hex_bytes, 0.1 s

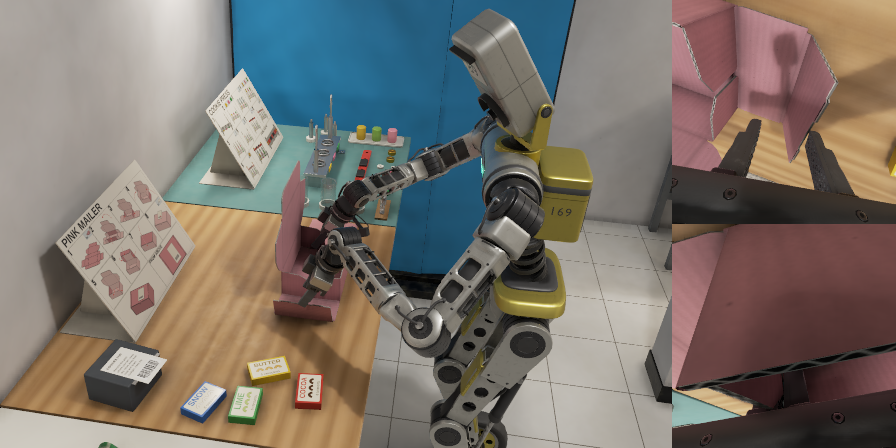R -22 1077 1645, -52 85 10, -18 1 -98, 3. L -41 1011 1321, -41 88 22, -16 17 -97, 48. Base. Camera 1099, 2 52 85, 100 -3 0

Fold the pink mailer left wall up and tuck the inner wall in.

800800800800800800FE780D7888118188027F7944800800800
